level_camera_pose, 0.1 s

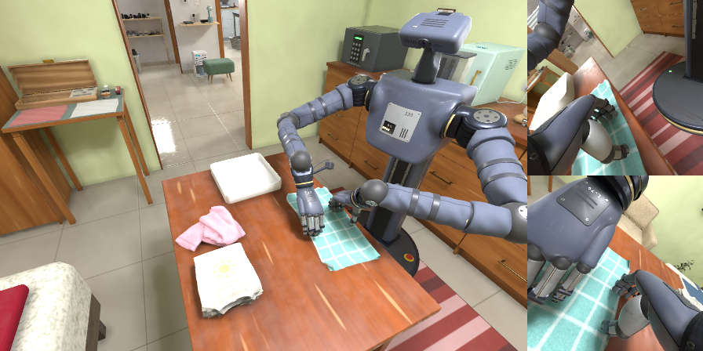R 162 655 600, 0 100 0, 28 0 -96, 56, tips 15 11 124, 21 82 125, 4 82 125, -13 83 122, -28 85 109. L 290 656 641, 0 100 0, 29 0 -96, 55, tips 15 -12 124, 21 -82 125, 4 -83 125, -13 -83 121, -28 -85 109. Base. Camera 679, 0 60 80, 100 0 0
R541664400500600500528500404056t500500500i500500500m500500500r500500500l500500500 L572664410500600500529500404055t500500500i500500500m500500500r500500500l500500500 B500500500

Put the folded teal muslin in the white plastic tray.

R541665400500600500528500404056 L572665410500600500529500404056m501500500
